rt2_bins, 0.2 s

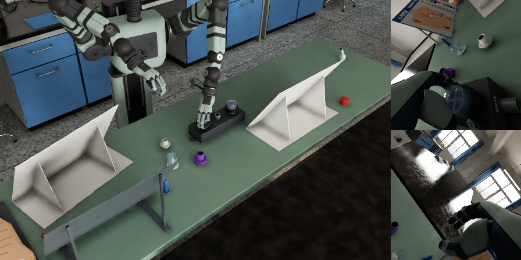R 555 -112 308, 31 12 -94, 88 35 33, 29, tips 12 18 104, 20 60 105, 5 60 105, -8 34 56. L 515 101 74, 0 -1 -100, -74 67 -1, 63, tips 12 -2 104, 20 -77 105, 5 -77 105, -8 -34 55. Base. Camera 1681 -562 1097, -69 37 -62, 47 88 0

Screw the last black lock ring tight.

0 128 128 128 128 128 128 163 128 128 128 128 128 128 128 128 128 128 128 128 128 128 128 128 129 207 55 128 128 128 128 128 128 128 128 128 128 128 128 128 128 128
